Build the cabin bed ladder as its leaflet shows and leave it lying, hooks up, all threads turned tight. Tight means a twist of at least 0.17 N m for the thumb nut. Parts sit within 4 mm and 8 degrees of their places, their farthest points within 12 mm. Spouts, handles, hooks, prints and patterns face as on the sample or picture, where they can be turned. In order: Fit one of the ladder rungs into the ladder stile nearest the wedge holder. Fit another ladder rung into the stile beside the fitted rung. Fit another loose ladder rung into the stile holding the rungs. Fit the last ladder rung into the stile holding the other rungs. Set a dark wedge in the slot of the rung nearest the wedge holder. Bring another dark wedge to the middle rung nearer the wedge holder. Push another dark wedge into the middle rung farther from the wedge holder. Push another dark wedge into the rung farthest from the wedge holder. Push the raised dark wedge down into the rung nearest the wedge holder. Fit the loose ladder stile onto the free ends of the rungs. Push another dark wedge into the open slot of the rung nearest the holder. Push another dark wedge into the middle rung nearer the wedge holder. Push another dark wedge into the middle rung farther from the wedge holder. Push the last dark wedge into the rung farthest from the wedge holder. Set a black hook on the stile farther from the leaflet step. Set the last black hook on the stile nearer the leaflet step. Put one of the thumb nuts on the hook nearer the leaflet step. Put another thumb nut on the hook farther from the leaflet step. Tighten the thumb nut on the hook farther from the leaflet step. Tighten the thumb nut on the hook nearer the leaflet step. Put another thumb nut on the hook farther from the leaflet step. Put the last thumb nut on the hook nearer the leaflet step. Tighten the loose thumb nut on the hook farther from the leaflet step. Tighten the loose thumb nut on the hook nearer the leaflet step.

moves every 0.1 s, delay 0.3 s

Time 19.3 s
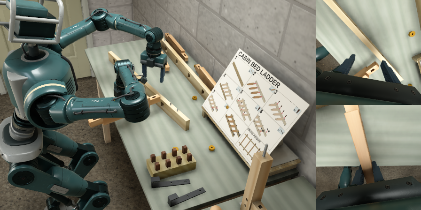C537 R465723528500600500555500416023e482662456 L495709565498600497589501455075e434654610

L512516491500515499500
L506509497500507499500
L501503499
L500500500
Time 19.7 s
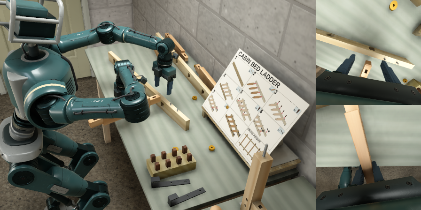C537 R465723528500600500555500416023e482662456 L506718556496600497558500418075e442663592

hold
hold
hold
hold
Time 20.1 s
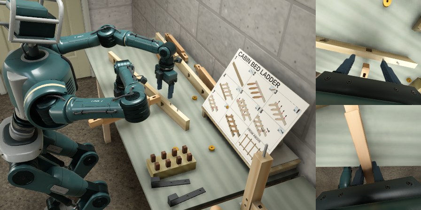C537 R465723529500600500555500416023e482662456 L507719555496600497555500416075e442664591

hold
L501499501
hold
L500500500
hold
R500501500 L501501500
R501508500 L506506504
R502516501 L511513508500501500500
